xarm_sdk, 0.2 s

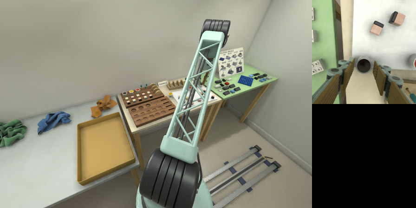R 47 -1033 56, 0 0 -100, 76 64 0, 48. Base. Camera 15 134 738, 31 -68 -67, -91 -41 0
arm.set_servo_cartesian([46.9, -1033.2, 56.2, 179.9, -0.1, 130.1])
arm.set_gripper_position(234)
base.move(0.0, 0.0, 0.0)

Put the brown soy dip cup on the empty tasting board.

arm.set_servo_cartesian([46.9, -1033.2, 51.2, 180.0, 0.0, 130.2])
